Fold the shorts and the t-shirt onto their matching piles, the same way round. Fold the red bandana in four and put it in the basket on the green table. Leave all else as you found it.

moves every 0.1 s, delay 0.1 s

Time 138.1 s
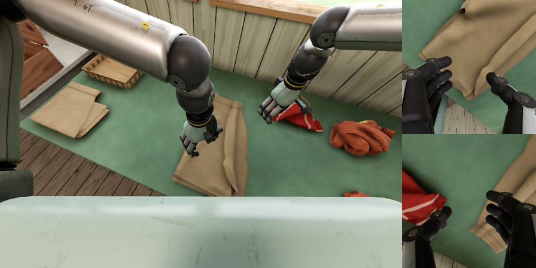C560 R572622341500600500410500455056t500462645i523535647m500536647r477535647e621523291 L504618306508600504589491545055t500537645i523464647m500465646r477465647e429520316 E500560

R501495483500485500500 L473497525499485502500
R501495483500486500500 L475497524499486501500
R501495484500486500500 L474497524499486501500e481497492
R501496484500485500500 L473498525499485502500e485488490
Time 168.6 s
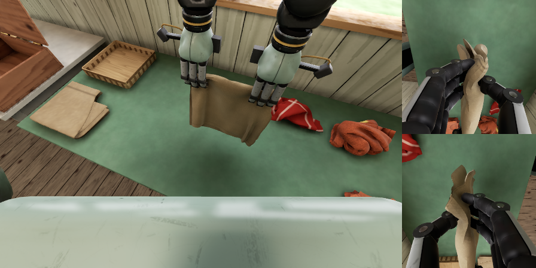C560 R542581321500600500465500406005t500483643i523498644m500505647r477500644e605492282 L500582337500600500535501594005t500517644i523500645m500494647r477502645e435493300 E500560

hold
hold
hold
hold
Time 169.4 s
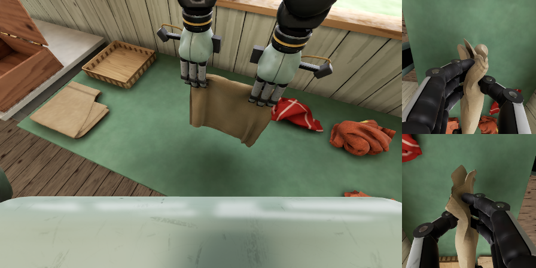C560 R542581321500600500465500406005t500483643i523498644m500505647r477500644e605492282 L500582337500600500535501594005t500517644i523500645m500494647r477502645e435493300 E500560

hold
hold
hold
hold
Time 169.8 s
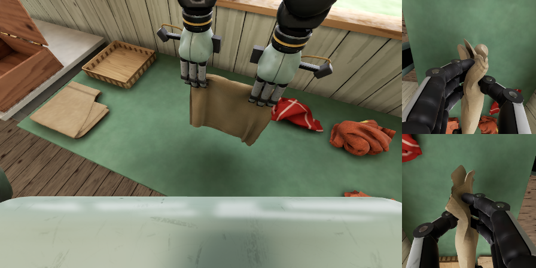C560 R542581321500600500465500406005t500483643i523498644m500505647r477500644e605492282 L500582337500600500535501594005t500517644i523500645m500494647r477502645e435493300 E500560

hold
hold
hold
hold
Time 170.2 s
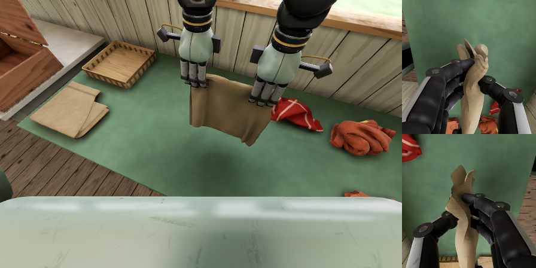C560 R542581321500600500465500406005t500483643i523498644m500505647r477500644e605492282 L500582337500600500535501594005t500517644i523500645m500494647r477502645e435493300 E500560

hold
B500502500
B501507500
B501513499
B502520499
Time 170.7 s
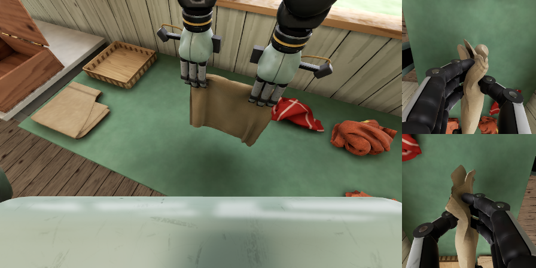C560 R542581321500600500465500406005t500483643i523498644m500505647r477500644e605492283 L499582337499600500535501594005t500517644i523500645m500494647r477502645e435493300 E500560

B502527499
B503533499
B503538499
B504544498
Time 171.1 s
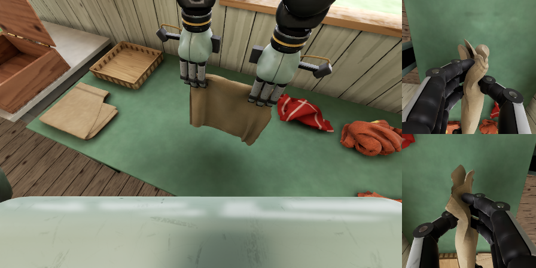C560 R541581321500600500465500406005t500483643i523498644m500505647r477500644e606492283 L499582338500600500535501594005t500517644i523500645m500494647r477502645e436493300 E500560

B504550498
B505555498
B505558498
B505561497
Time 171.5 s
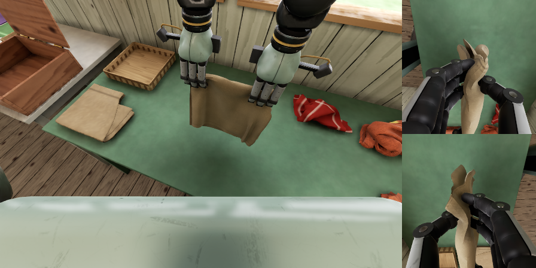C560 R541581321500600500465500406005t500483643i523498644m500505647r477500644e607492283 L499582337499600500535501594005t500517644i523500645m500494647r477502645e437493300 E500560

B506566497
B506568497
B506569497
B506571497
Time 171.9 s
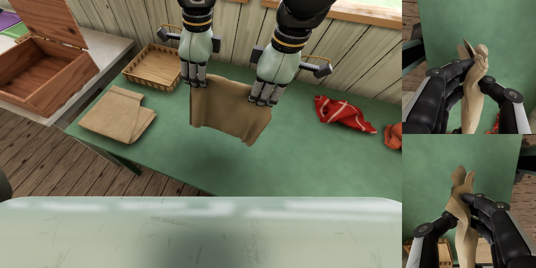C560 R542581321500600500465500406005t500483643i523498644m500505647r477500644e608492282 L499582337500600500535501594005t500517644i523500645m500494647r477502645e439493300 E500560

B507573497
B507573497
B506571498
B506570498
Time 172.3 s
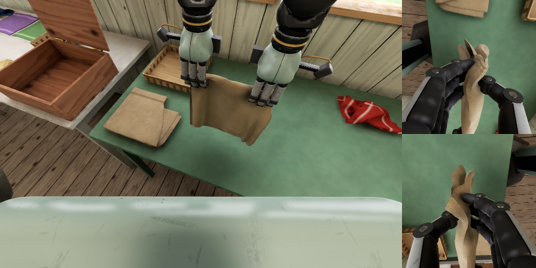C560 R542581321501600500465500406005t500483643i523498644m500505647r477500644e609492282 L500582337500600500535500594005t500517644i523500645m500494647r477502645e439493300 E500560

B506571497
B506568497
B505564497
B505560498
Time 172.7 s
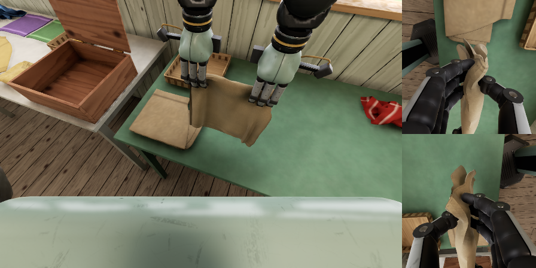C560 R542581321501600500465500406005t500483643i523498644m500505647r477500644e609492282 L500582337500600500535500594005t500517644i523500645m500494647r477502645e439493300 E500560

B505557498
B505552498
B504546498
B504543498
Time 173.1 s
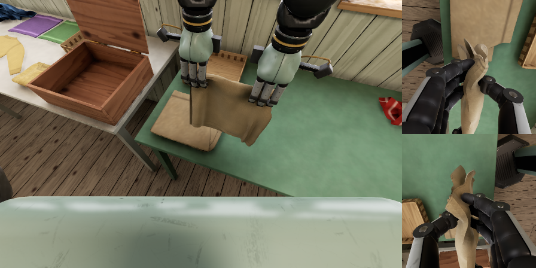C560 R542581321501600500465500406005t500483643i523498644m500505647r477500644e608492282 L500582337500600500535500594005t500517644i523500645m500494647r477502645e438493300 E500560

L500499499 B503536498
B502530499
B502524499
B502518499
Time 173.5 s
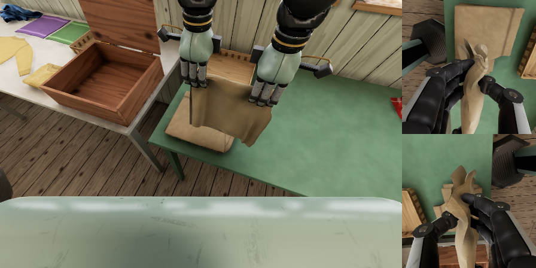C560 R542581321501600500465500406005t500483643i523498644m500505647r477500644e607492282 L500582337500600500535500594005t500517644i523500645m500494647r477502645e437493300 E500560

B501512500
hold
hold
hold
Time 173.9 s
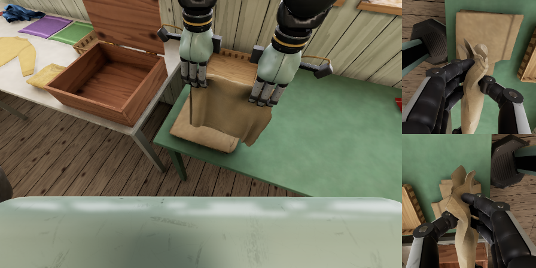C560 R542581321501600500465500406005t500483643i523498644m500505647r477500644e606492282 L500582337500600500535500594005t500517644i523500645m500494647r477502645e436493300 E500560

hold
hold
hold
L498499499
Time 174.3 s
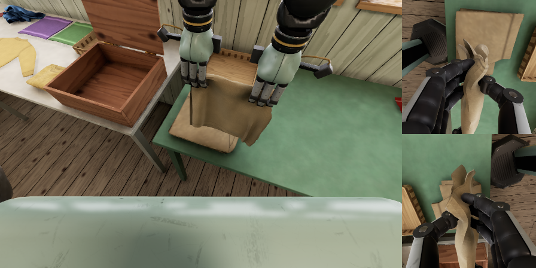C560 R542581321500600500465500406005t500483643i523498644m500505647r477500644e605492282 L500582337500600500535501594005t500517644i523500645m500494647r477502645e435493300 E500560

hold
hold
hold
hold
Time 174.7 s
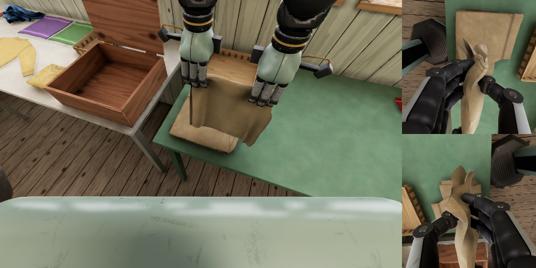C560 R542581321500600500465500406005t500483643i523498644m500505647r477500644e605492282 L500582337500600500535501594005t500517644i523500645m500494647r477502645e435493300 E500560

hold
hold
hold
hold
hold
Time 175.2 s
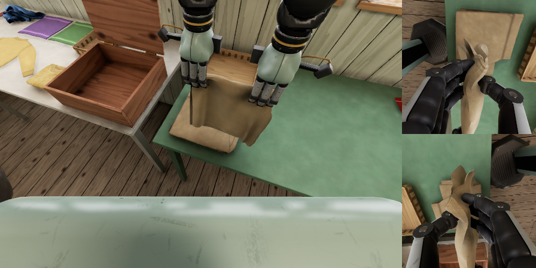C560 R542581321500600500465500406005t500483643i523498644m500505647r477500644e605492282 L500582337500600500535501594005t500517644i523500645m500494647r477502645e435493300 E500560

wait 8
R498499503 L498499503
R497499508501500500500 L497499508501500499500
R496499515502500499500 L495498514502500499500
R495499520502500499500 L494498519502500499500
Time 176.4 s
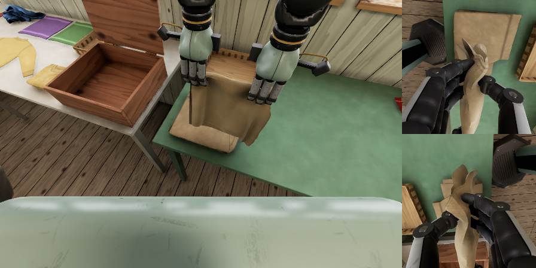C560 R541581324500600501465501406005t500483643i523498644m500505647r477500644e604492283 L499582340500600500535500594005t500517644i523500645m500494647r477502645e435493301 E500560

R494498523503500499500 L494498522503500499500
R494499525503500499500 L495498524503500499500
R495499525503500499500 L496497524503500499500
R496499525503500499500e484498509 L496498524503500499500
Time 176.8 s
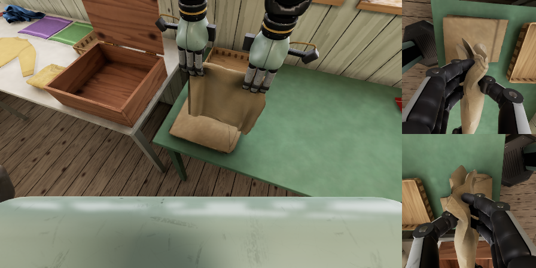C560 R539580334502600504465504406005t500483643i523498644m500505647r477500644e598492287 L497581351501600504535496594005t500517644i523500645m500494647r477502645e437494301 E500560

R496499526503500499500 L497498525503500498500
R497498525504501499500 L497498524503500498500
R497499525504501499500 L497498524503500499500
R498499526503500499500 L498498525504500499500r500512494
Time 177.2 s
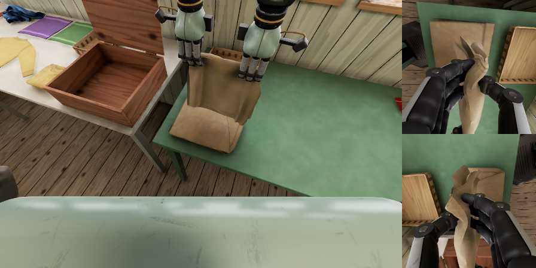C560 R538580346503600508465509407005t500483643i523498644m500505647r477500644e592491291 L496581362503600507535492593005t500517644i523500645m500494647r477502645e439496303 E500560

R499499525503500499500 L499498525504500499500
R499498525504500499500 L499499524503500499500
R499498525504500499500 L500498524503500498500
R500499525503500499500 L500498524503500498500
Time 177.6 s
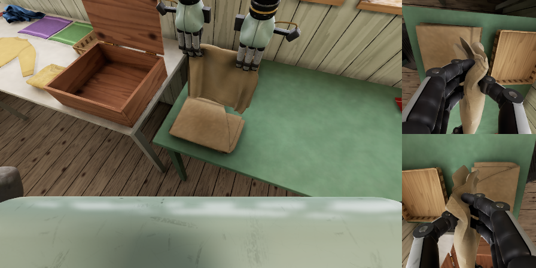C560 R538580357505599512465513407005t500483643i523498644m500505647r477500644e587493295 L496581373504599511535488593005t500517644i523500645m500494647r477503645e444498305 E500560

R501500524504500499500e485503508 L501500524504500499500
R501501523505500499500 L501502524505500499500
R502503524505500498500 L502503524505500498500
R502505523504500498500 L502503523505500498500
